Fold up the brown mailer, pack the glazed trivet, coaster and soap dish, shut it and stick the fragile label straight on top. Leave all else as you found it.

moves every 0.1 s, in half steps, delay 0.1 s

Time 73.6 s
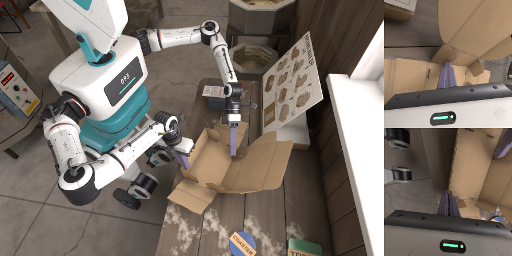C552 R478708362516598492588482456002e419631310 L527712376498571430497430429000e507639491

L501498507
L504486536
L509472566
L516466578
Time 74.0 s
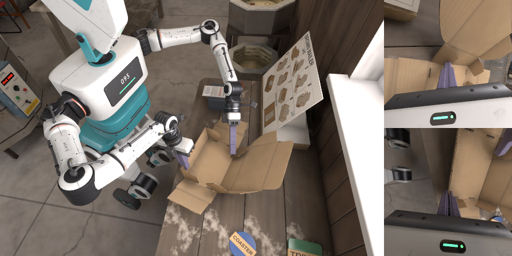C552 R478708362516598492588482456002e419631310 L527710379498571430497430429000e507638495

L518462571e482492565
L501442554500502500500e481474552
L478428536502508499513e482466541
L480448517507528489500e495478507
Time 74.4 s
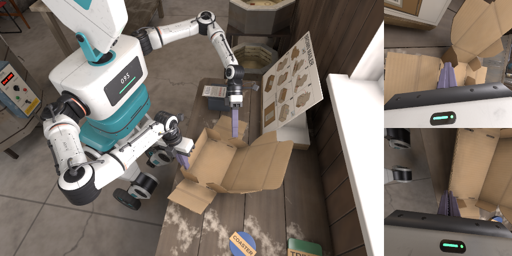C552 R478708362516598492588483456002e419631310 L529701394498571429497429429000e503635509

L494480502513550481525
L502498493516560476500
L502500493516562476537
L502498493515562474500
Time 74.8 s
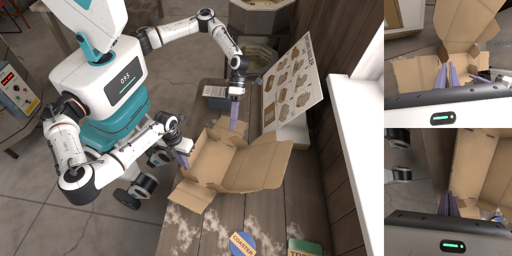C552 R478708362516598492588483456002e419631310 L527694396486577438466437430019e504632505

L504498492515562474512
L505500490515562474500e510486421
L507502489515560474512e504480421
L508502491516560473500
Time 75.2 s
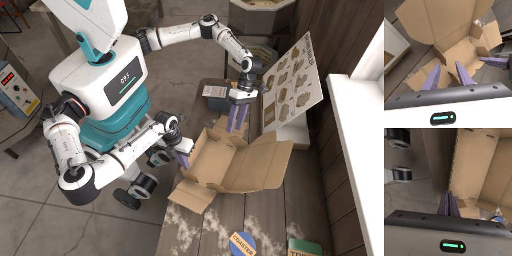C552 R478708362516598492588483456002e419631310 L528693395476587456427455450049e507631489

L508502491516562473513
R502500499503500503500 L507500489515562474500
R503500500502500506500 L507500489515560474512
R503500500504500507500 L507502489515560474500e485484439
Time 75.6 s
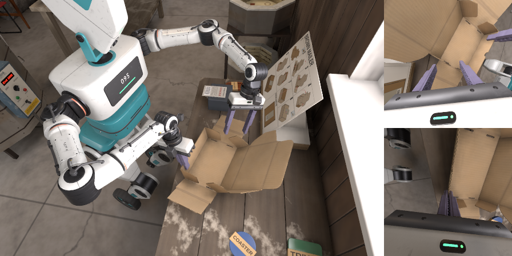C552 R478708362515599493588484456002e419631310 L529694392479595478404475486074e506628472

R502500499504500507500 L508502491514562473512e486482446
R502500499504498507500 L506500492514562473500e487482456
R501500502502500506500 L505502490513556476500e486484462
R501500502501500504500 L502500493508534485500
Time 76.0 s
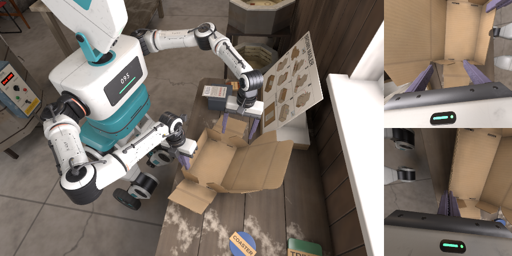C552 R478708361510599495589489456002e420632311 L531694390492600496405494530098e503625461

L502500499503512495500
hold
hold
hold
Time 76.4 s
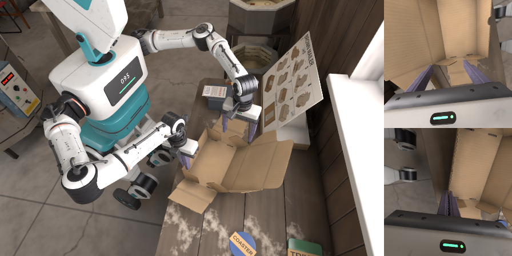C552 R479708362508600496589491456002e421632311 L531694390499600501410498544098e502623458

hold
R499502498
R496502498
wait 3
R500504500 L496522501
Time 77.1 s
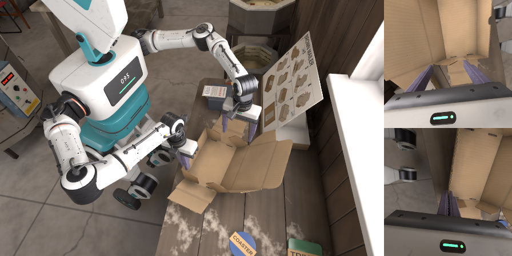C552 R478708362508600496589491456002e421632311 L531694390499600501410498544098e502623458

R502508499 L493540504
L482538510
L470520515
L461504519
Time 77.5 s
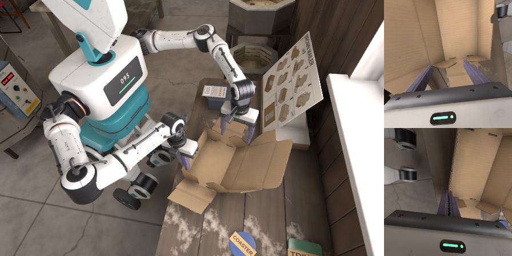C552 R478708362508600496589491456002e421632311 L529700391499600501410498544098e503626460

L456498522
L456504522
L459512519e502490521
L472518513
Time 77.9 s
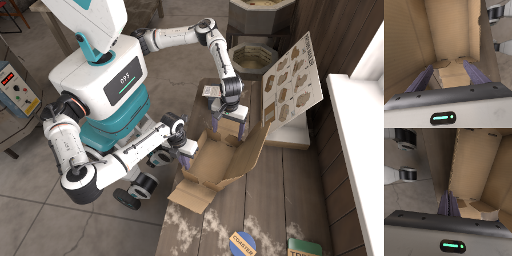C552 R478708362508600496589491456002e421632311 L521700395500600500410500544098e505624468

L485522507
L491522505
hold
hold
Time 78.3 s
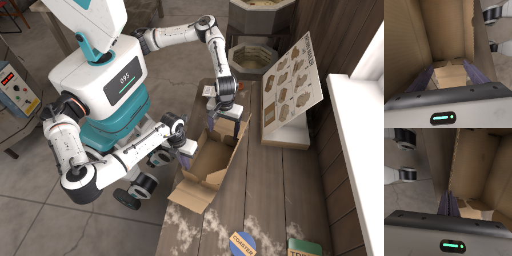C552 R478708362508600496589491456002e421632311 L517700396500600500410500544097e505622470

R502502499500500500500
hold
hold
hold
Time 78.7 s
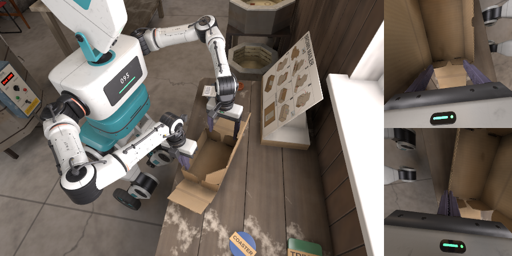C552 R478708362509599496589490456002e420632311 L517700396500600500410500544097e505622470

R502502499500500500500
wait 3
R502502499501500502522
hold
hold
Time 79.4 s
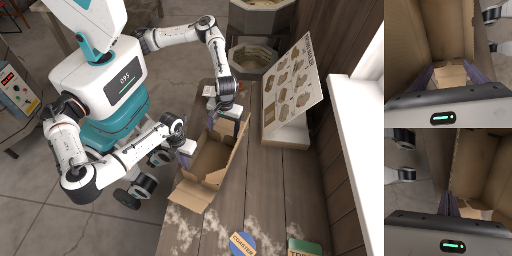C552 R478708362509599496589490456002e420632311 L517700396500600500410500544097e505622470

hold
hold
hold
R501490502
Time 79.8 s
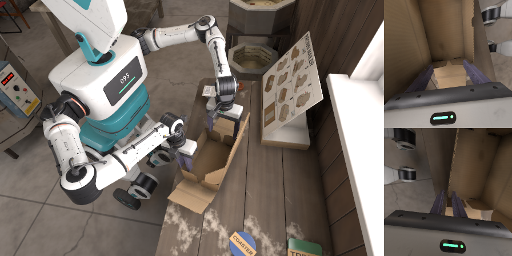C552 R478708361509600496589490456024e420632311 L517700396499600500410499544097e505622469

R496454501500500503500
R490424495503504503500
R485428473513522502500
R480448446523540502500
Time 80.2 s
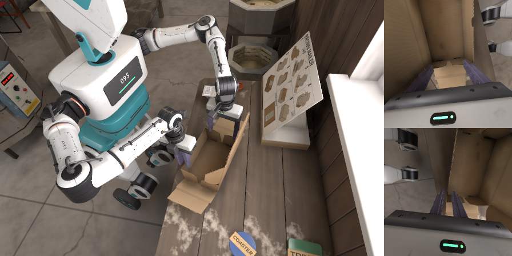C552 R477699361508600496589491455024e419628310 L517700396499600500410499544097e505622469

R477466426528550502500
R476476418532556504500e401514458
R477482417532558504500e404514466
R479484416532558504500e411518475
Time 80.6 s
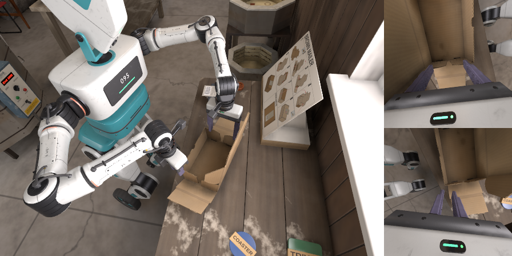C552 R472690347508599514568505426024e401629301 L517700396499600500410499544097e505622469

R484490419534558506500e426520484
R494498424533556509500e445516491
R502508431534554513500
R508516435534554516500
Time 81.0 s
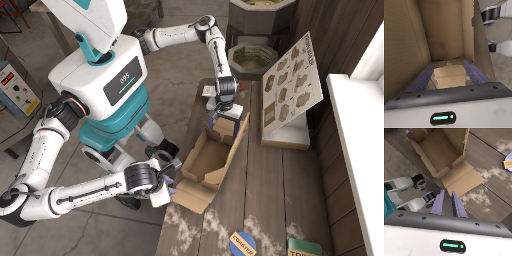C552 R468687329515593534530528409024e384633297 L517700396499600500410499544097e505622469

R513520434535554517500
R515522437535552517500
R516526442535552517500
R516534450531548515500
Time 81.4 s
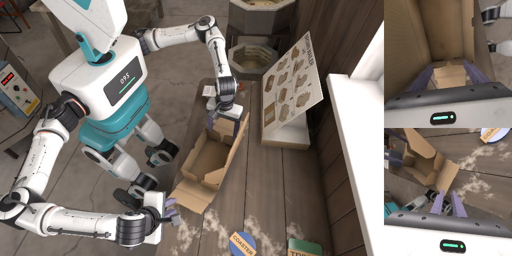C552 R470690317520585549493552415024e383638297 L517700396499600500410499544098e505623469

R513554476518530509500
R514570504
R520560530e511514501
R526530546499500498540e508502501
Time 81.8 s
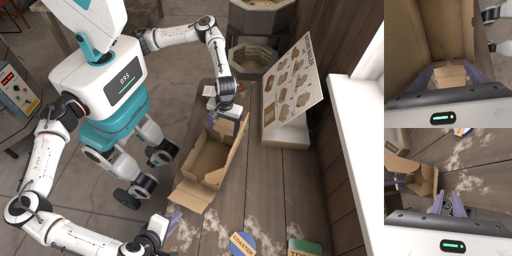C552 R473702310528576558466564432024e384643297 L517700396499600500410499544098e505623469

R524480547500500500540
R522444542499500498540
R523444543495500494540
R524460547491500489540
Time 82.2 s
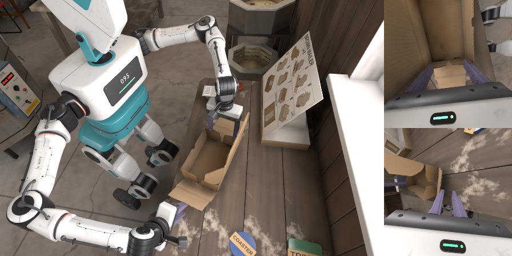C552 R478700319529577557467564431035e386642297 L517700396499600500410499544097e505623469

R526472549488500486500
R526480549488500486500
R524492550494500492500
R525500552e521490503
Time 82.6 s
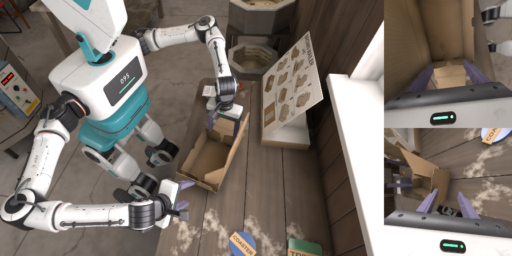C552 R483693330536578551472561426064e384639297 L517700396499600500410499544097e505623469

R527510553
R527520551500498500500
R524532547
R522538544 L497522503501500502472
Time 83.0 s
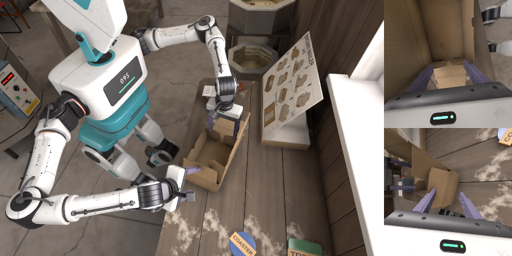C552 R489693341537578551473561426075e389638298 L517700396499600500410499544098e505622469

R513530525
R504516507
hold
hold
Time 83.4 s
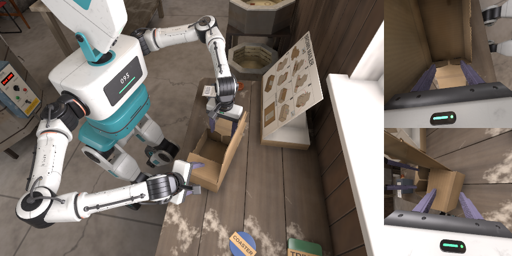C552 R491697347537578551474561426075e393640298 L517701396500600500410500544071e505623469

hold
hold
hold
R505516512490500506497
R509526524478500511500
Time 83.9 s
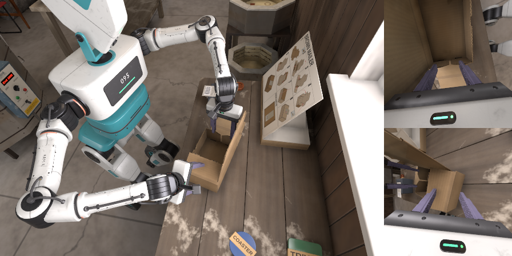C552 R492698347537578550473561425075e393640298 L517701396500600500410500544070e505623470

R511528525470502515493
R508524519467504517488e561460522
R505524506463506518500
R503522500462506517494
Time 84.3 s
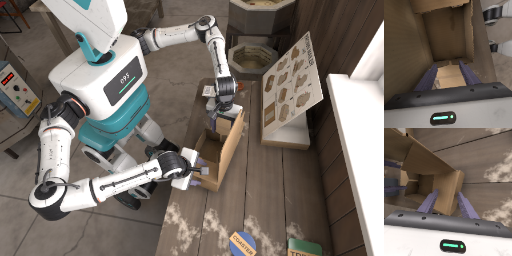C552 R493702352528591531466540415062e403634302 L517701396500600500410500543070e505622470

R500522497465506517500
R500526494466506516487
R501536489469504516500
R501544486475504513494
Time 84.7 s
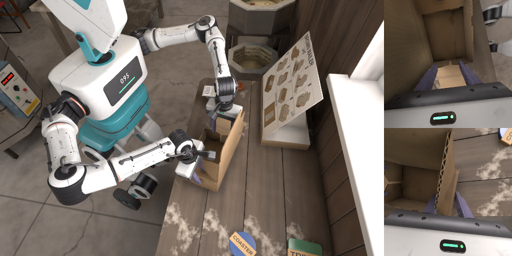C552 R493707351518598504459512409044e416627309 L517701396500600500410500543070e505623470

R495542475484502509496
R492530472
R495516478498500501500e493500495
hold
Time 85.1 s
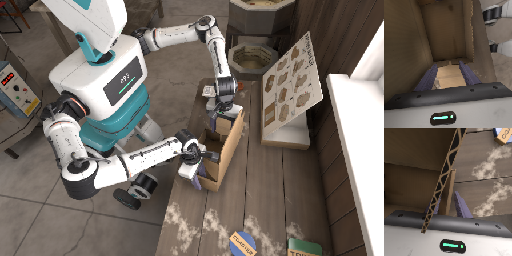C552 R492713347513599495458501409041e422628312 L517701396500600500410500543070e505623470

hold
R498508491498500501460 L497516503
hold
hold
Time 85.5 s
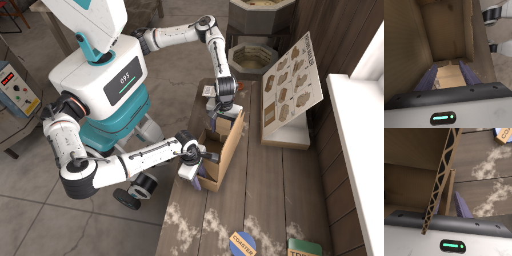C552 R492713346513599495458501409041e421627312 L517701396500600500410500544070e505623470

hold
hold
hold
hold
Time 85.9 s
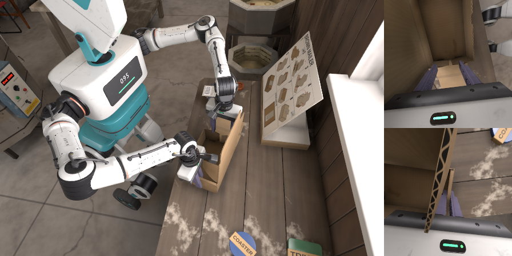C552 R492713345513599494458501409009e421627312 L517701396500600500410500544069e505623469

hold
R503516503500500500497
R503524503
R503532503
R503540503
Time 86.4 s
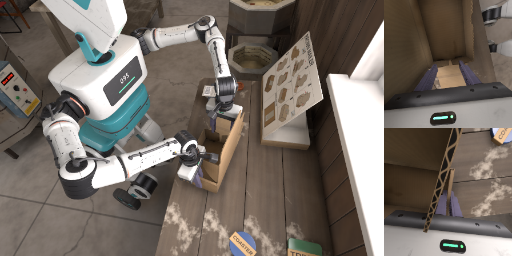C552 R492713345513599494458500409008e421627312 L517701396500600500410500544069e505623469

R503546503501502502505
R501552504
hold
hold
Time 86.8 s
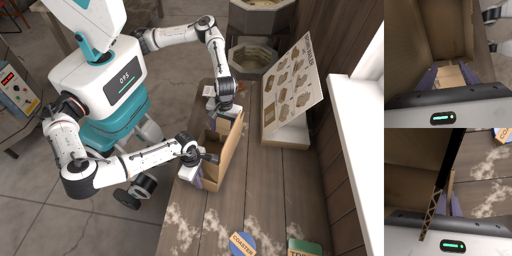C552 R492715345513599493458499409010e422628312 L517701396500600500410500544069e505623469

hold
R498518501503500503490 L498498501
R500504500 L502478506503500503460
R500500500 L509458532501500502460
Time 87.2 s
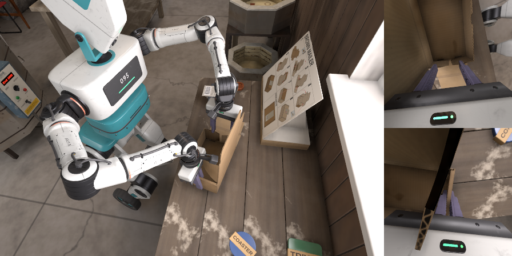C552 R492716345514599493458499409009e422628312 L516700397499600501410499544070e505623469

L513452562498496501460
L514464564494476508460
L516480550489456517460e501498567
R500502500 L518488540487446522500
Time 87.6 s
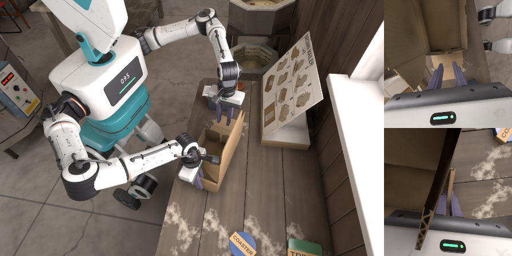C552 R492715345513599494458500409009e421629312 L518692406498600500409498541030e505620481

L519490541487444522500
L518492543488444523500
L519492541488444523500
L519490541487444522500e486512570
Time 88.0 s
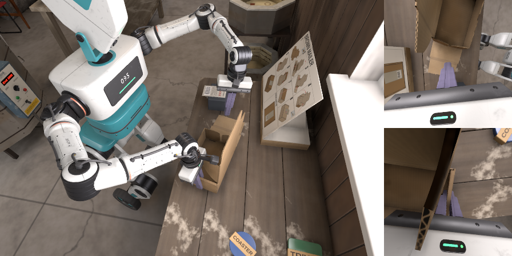C552 R492715345513599494458500409009e421629312 L523689416483597484402483497000e505622496

L519490541487444522500e480508572
L520490543487444522500
L520490543487444522500
L518490543487444522500
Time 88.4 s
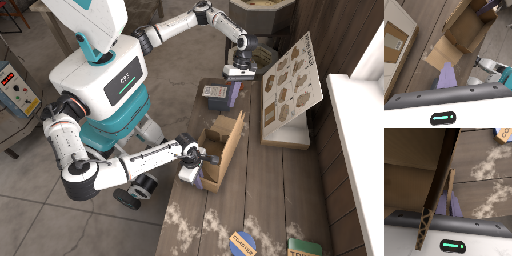C552 R492715345513599494458500409009e421629312 L527687424479592468413467464000e501625511

L519490541487444522500
L519490541487444522500
R499502498502502499500 L518494540487448519500
R499502498510502497500 L509506524490468513500
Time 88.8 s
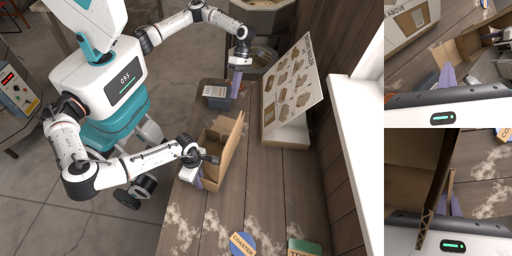C552 R492715345513599494458500409009e421629312 L531684435483584448446448434000e493630526

R499500498518500493500 L502518506492490506500
R500502497524500491500 L499526496493500504500
R500502497524500491500 L500526497493502504500
R500502497524500491500 L500524497493502504500e502504499
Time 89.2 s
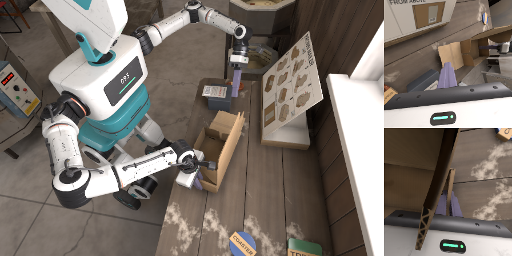C552 R492715344518598505458512410009e415631307 L532687437485579440460440431000e490633532

R499502498524500491500 L499526496494502502500
R499502498524500491500 L499524496494502502500
R499502498520500493500e467512486 L498524494494502502500
R499500498513502497500 L491514476496500501500
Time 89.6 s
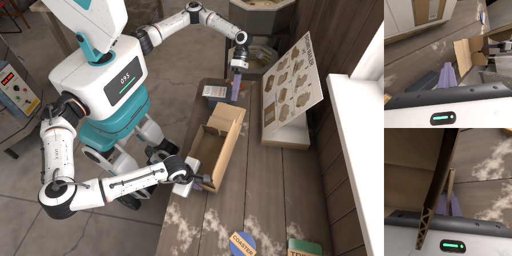C552 R492715344526594522460531414009e406636302 L532693437482575436461435435000e490635531

L480506457498500501500
R500502500 L476502447
R500502500498500501500 L477504451500500500540
R500502500491500505500 L483510465500500500540
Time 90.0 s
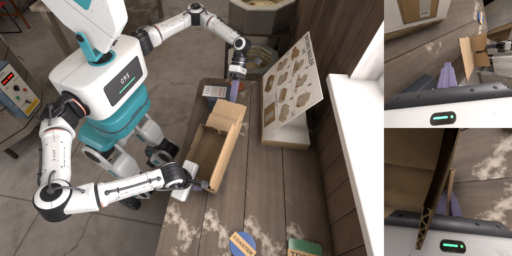C552 R492715344528592527460537416009e404637302 L529695429482574435461434436000e492635529

R501502502482500510500 L490516479502500499540
R501502502478500511500 L494520487502500499540
R501502504479500510500 L493520485502500499540
R501502507481500511500 L490522482502500499540
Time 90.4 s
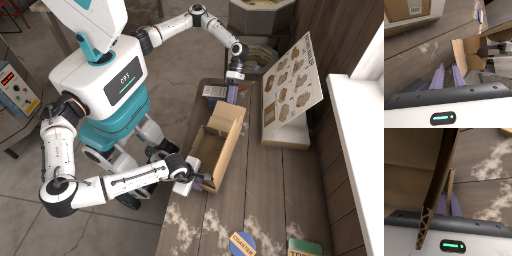C552 R492715344524596517459526413009e409633304 L527697424482574436460435435023e494636526

R502502509481500511500 L490522482502500499523e507494489
R503502510483500511500 L490524482503500500500e510492484
R502502509486502509500 L491520484503500497500e508502488
R501502507492502506500 L495512491e503502495
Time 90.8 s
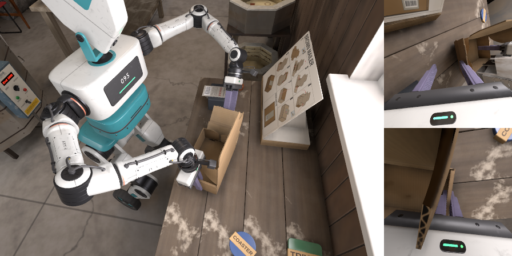C552 R492716344516599499458506409009e419629310 L525701421483575436461435435075e496635524

hold
hold
hold
L487484469503500500500
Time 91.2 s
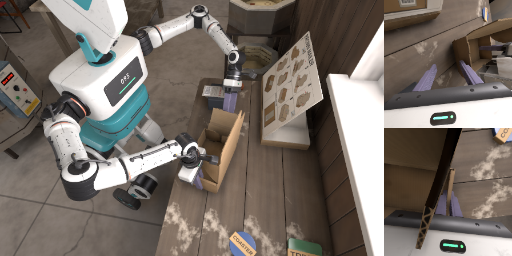C552 R492715345513599494458500409009e421628312 L524703419484576437460437434075e496636523

L474470438504500499500
R500502500 L468466425
L468474425503500497500
L467492423e523478441
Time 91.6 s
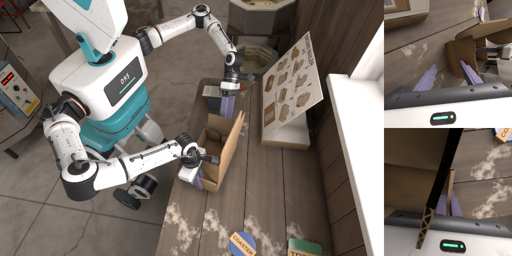C552 R492715345513599494458500409009e421628312 L520699409484577439460438432075e499632517

L467512426502500499497e522484437
L474520444512498495500e519476432
L484522466524496491493e512458427
L492520481531496487500e505446422
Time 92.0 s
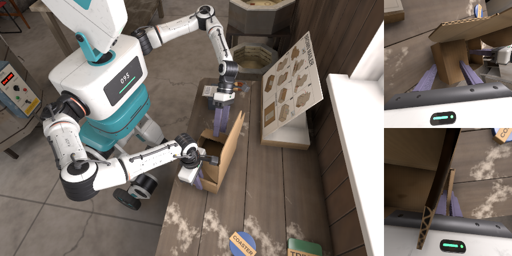C552 R492716344513599494458500409009e421628312 L513699394486581443459443429071e504627503

L497520490534496484494
L499520496533494483500
L502520499533494483494
L501522502534494484500
